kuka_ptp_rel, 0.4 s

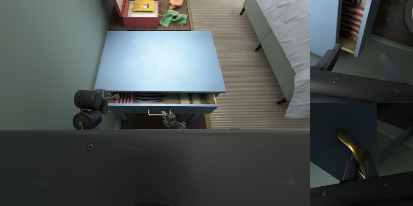R joints 17 19 -98 70 43 -18 -28, 398 -60 705, 74 43 -51, -57 0 -82, 12. L joints -10 3 -5 131 1 -101 94, 386 249 921, 35 0 -94, -94 1 -35, 80. Torso joints 875. Base. Head 0 66. Camera 106 -1 1547, 41 0 -91, 0 -100 0

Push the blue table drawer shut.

R: PTP_REL {A1 4.03, A2 -1.96, A3 3.23, A4 -5.89, A5 -6.95, A6 2.24, A7 4.30}
R: GRIP(0.0)
L: PTP_REL {A1 -0.03, A2 -0.03, A3 0.05, A4 0.03, A5 0.05, A6 0.01, A7 -0.10}
